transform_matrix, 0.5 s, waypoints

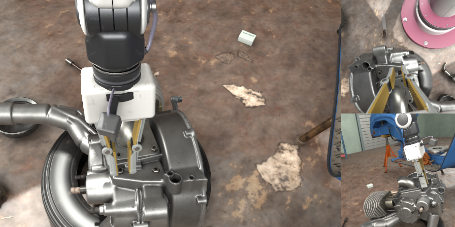R 316 -262 343, -21 -4 -98, -14 99 -1, 18. Camera 24 -275 871, 60 -11 -79, -4 -99 10
matrix: -0.967 -0.143 -0.210 0.316 -0.137 0.990 -0.044 -0.262 0.214 -0.014 -0.977 0.343; gripper: 0.018

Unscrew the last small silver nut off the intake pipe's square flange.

matrix: -0.761 0.625 -0.176 0.331 0.641 0.766 -0.052 -0.290 0.103 -0.153 -0.983 0.356
